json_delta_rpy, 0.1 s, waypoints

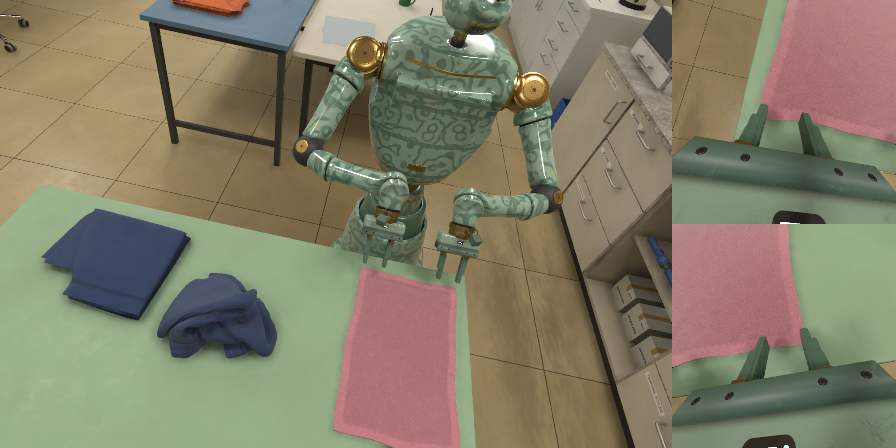R 516 -92 850, 57 -2 -82, 0 -100 2, 44. L 516 120 849, 57 1 -82, 0 -100 -2, 44. Base. Camera 1242 -218 1756, -68 0 -74, -16 98 14

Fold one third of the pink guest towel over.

{"right": {"position": {"x": 15.3, "y": 2.8, "z": -14.0}, "rotation": {"roll": 0.2, "pitch": -0.5, "yaw": 0.3}, "grip": 0.32}, "left": {"position": {"x": 15.2, "y": 2.0, "z": -14.0}, "rotation": {"roll": 0.4, "pitch": 0.4, "yaw": -0.3}, "grip": 0.32}, "base": {"forward": 0.4, "left": 0.4, "turn_left": 0.0}}
